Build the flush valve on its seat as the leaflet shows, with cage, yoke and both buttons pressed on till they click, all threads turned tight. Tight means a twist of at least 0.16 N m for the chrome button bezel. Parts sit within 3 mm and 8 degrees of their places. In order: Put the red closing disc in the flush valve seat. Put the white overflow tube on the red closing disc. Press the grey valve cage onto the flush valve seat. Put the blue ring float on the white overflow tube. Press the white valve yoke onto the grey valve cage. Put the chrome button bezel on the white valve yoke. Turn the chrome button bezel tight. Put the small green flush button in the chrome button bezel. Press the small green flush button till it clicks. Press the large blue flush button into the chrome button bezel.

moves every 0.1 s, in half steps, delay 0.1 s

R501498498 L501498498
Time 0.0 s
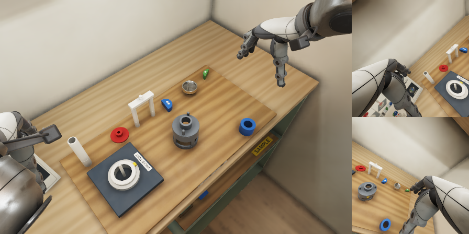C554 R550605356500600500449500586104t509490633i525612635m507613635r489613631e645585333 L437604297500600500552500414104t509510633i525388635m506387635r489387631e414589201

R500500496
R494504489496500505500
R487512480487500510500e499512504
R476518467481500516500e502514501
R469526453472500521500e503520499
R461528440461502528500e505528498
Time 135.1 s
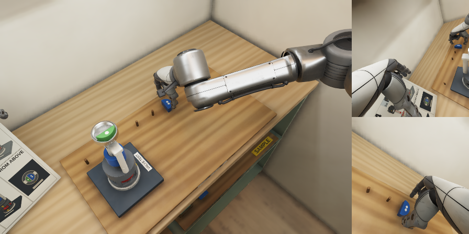C554 R492656378500600500446500584037t513514634i516588635m507547580r489543571e595596352 L412604307500600500519500402104t509510633i525388635m506387635r489387631e405590202

hold
R500510500
R500522500t500502500i500498500e494508498
R503526499t501506500i500495500
R503524499t502509500i500491500
Rt502510500i500490500
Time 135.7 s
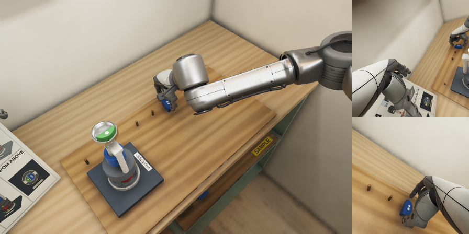C554 R491662378500600500446501584030t513519634i516583635m507547580r489543571e595599352 L412604307500600500519500402104t509510633i525388635m506387635r489387631e405589202

R503502499t501508500i500495500
R503498499t499496500i500499500
Rt499500499i500495499m500500499r500500499
Rt500505499i501490499m500500497r500500497
Rt500510498i501489498m500500496
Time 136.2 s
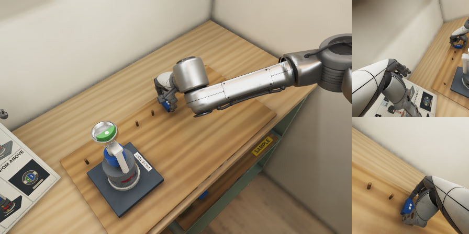C554 R491662378500600500446500584026t514520634i516578635m507547579r489543571e595599351 L412604307500600500519500402104t509510633i525388635m506387635r489387631e405589202

R503494499502498501500t500510498r500500497
R500474494502494501500t501512498i501489498m500500497r500500497
R495450485500486500500t501512498m500500497r500500497
R489426468500472500500t501512499m500500497r500500497
R481412450500458500500t501512499m500500497r500501497
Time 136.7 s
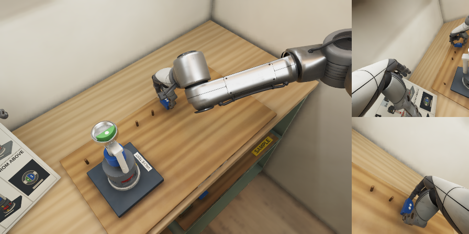C554 R490655376500600500439500580024t514521634i516577635m507547574r489543566e595596352 L412604307500600500519500402104t509510633i525388635m506387635r489387631e405589202

R475408437498450499500t500511499m500500497r500501497e499438502
R472410433498444499500t500511498m500500497r500501497e496434500 Le500500506
R471412431498440499500t500511498m500500497
R471414431497436501500t500511498m500501498r500501498
R470412428497432501500t500511498m500501498
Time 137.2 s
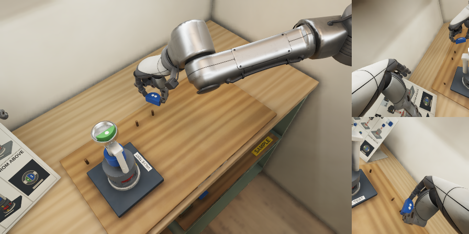C554 R483632359500600501409500541024t514522634i516577635m507547569r489545562e596580352 L412604307500600500519500402104t509510633i525388635m506387635r489387631e405589202

R471418426500432500500t500511498m500502499r500502499
R470418424500434500500t500511498m500501499
R468420423497434501500t500511498
R467422420497434501500t500511498
R466424418498438499500t500511498
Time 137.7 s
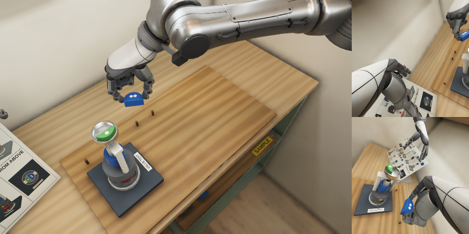C554 R474611339499600501402500480025t514522634i516577635m507549568r489547560e588568350 L412604307500600500519500402104t509510633i525388635m506387635r489387631e405589202

R465430415498442499500t500511498
R465440415498448499500t500511498
R470462424498458499500t500511498e429490474
R478486440498470499500t500511498
R488510465500482500500t500511498
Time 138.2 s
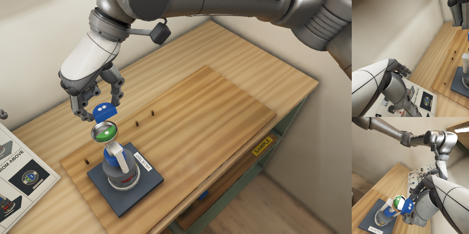C554 R464596318500600500422500438025t514522634i516577635m507549568r489547560e569564344 L411604307500600500519500402104t509510633i525388635m506387635r489387631e405589202

R498526484500490500500t500511498
R502524494t500511498
R503510499t500511498
Rt500511498
Rt500511498
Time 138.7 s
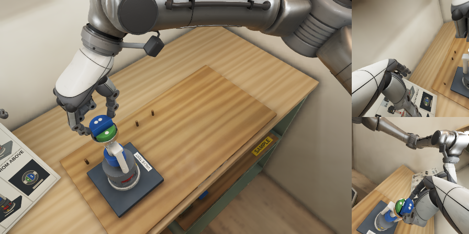C554 R463601315500600500426500433025t514522634i516577635m507549568r489547560e565566343 L412604307500600500519500402104t509510633i525388635m506387635r489387631e405589202

Rt500511498
Rt500511498
Rt500511498
Rt500511498
Rt500511498
Rt500511498
Rt500511498
R503502499t500510498
R503508499t500509498i501490498
R504512500500498500500t500509498
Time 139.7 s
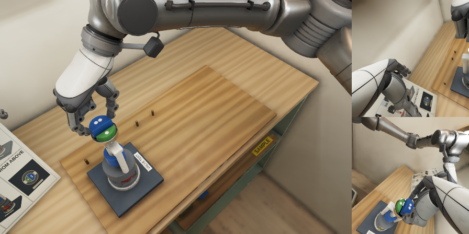C554 R463602315500600500426500433025t514521634i516577635m507549568r489547560e565567344 L412604307500600500519500402104t509510633i525388635m506387635r489387631e404589202

R504512500t500509498i501491498
R503506499t500509499
Rt500509499
R503498499t500509499
Rt500509499i501492499
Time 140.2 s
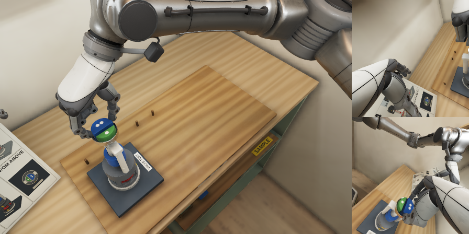C554 R463604315500600500427500432025t514521634i516577635m507549568r489547560e565568344 L412604307500600500519500402104t509510633i525388635m506387635r489387631e404589202

Rt500511498i501490498
R504502500t501518497i502484497m500500501
R504506500t500519496i502482496
R503508499t501520496i503481495
R503510499t500519496i502481495
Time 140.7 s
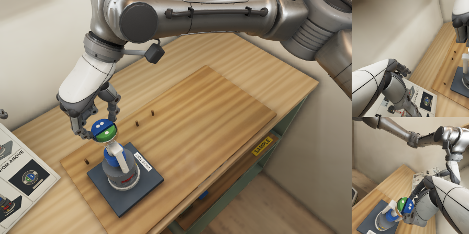C554 R463604315500600500427500432024t514522634i517576635m507549568r489547560e565569344 L412603307500600500519500402104t509510633i525388635m506387635r489387631e404589202

Rt500520496m500500499
Rt501519496
R504504501t501519496
R504500501t501519496
Rt501519496
Rt501520496
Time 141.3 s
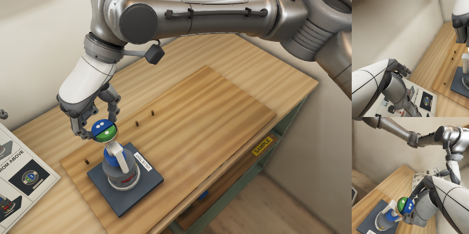C554 R463605315500600500427500432024t514522634i516576635m507549568r489547560e565569344 L412604307500600500519500402104t509510633i525388635m506387635r489387631e405589202

Rt501520496
Rt501520496
Rt500515497i502486497
R503498499t500505499i501495499
Rt500499500i500501500
hold
R504496500t500499500
Ri500501500
Rt500497500i500502500
Rt499495500i500507500m500499504r500499503
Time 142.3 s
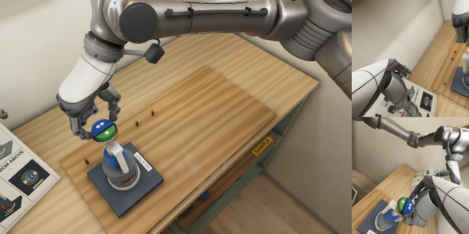C554 R463604315500600500427500432028t514520634i516579635m507549568r489547560e565569344 L412604307500600500519500402104t509510633i525388635m506387635r489387631e405589202

Rm500498507r500499505
R503498499t500498500m500498508r500499506
R503496499i500501500m500499507r500499506
R503482499t500498500i500503500m500500505r500499505
R504468495t499494500i500507500m500501504r500498504
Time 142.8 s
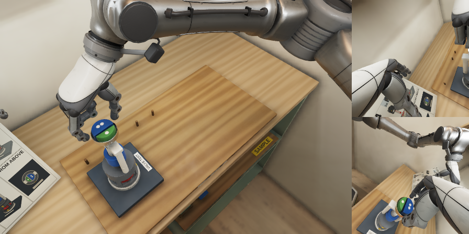C554 R463604315500600500427500432034t513515634i516585635m507546577r489545568e565569344 L412604307500600500519500402104t509510633i525388635m506387635r489387631e405589202

R508462475t499493500i500508500e500476494
R514464454e500472494
R517468429r500500501e500474494
R522476412e498476493
R522488406
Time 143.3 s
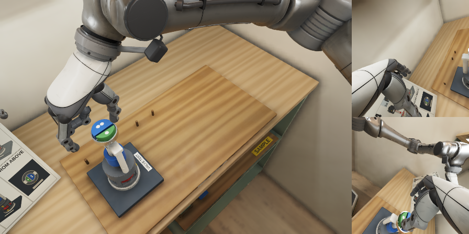C554 R465595303500600500426500432046t512508634i516594635m507547580r489543571e565562343 L412603307500600500519500402104t509510633i525388635m506387635r489387631e404589202

R522498412
R516508433
R512516459
R507512481
hold
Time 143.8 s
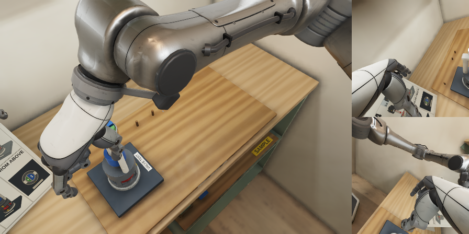C554 R468597286500600500427501432046t512508634i516594635m507547580r489544571e564559341 L412604307500600500519500402104t509510633i525388635m506387635r489387631e405589202

hold
hold
hold
hold
hold
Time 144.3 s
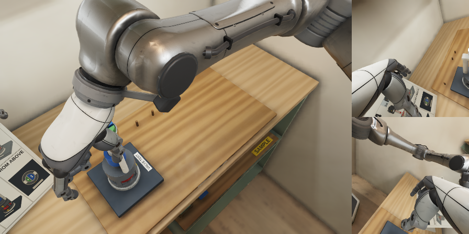C554 R468597286500600500427500432046t512508634i516594635m507547580r489544571e564559341 L412604307500600500519500402104t509510633i525388635m506387635r489387631e405589202

hold
hold
hold
hold
hold
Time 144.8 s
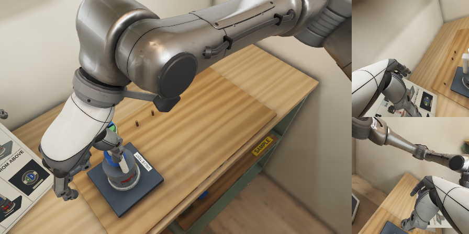C554 R468597286500600500427500432046t512508634i516594635m507547580r489544571e564559341 L412604307500600500519500402104t509510633i525388635m506387635r489387631e405589202

done
